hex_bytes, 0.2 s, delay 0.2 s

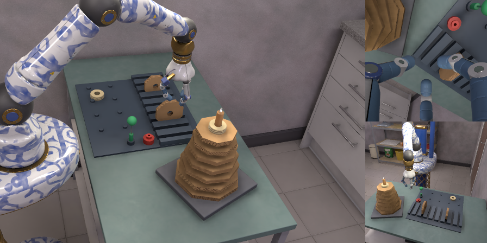R 82 858 1169, 3 100 0, -48 1 88, 37, tips 0 -26 146, 23 13 146, -23 14 146. Base. Camera 1091, 7 63 77, 99 -11 0

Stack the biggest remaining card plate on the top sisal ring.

74B9EC9257FC81B895B988007EF808811808805800800800800800800
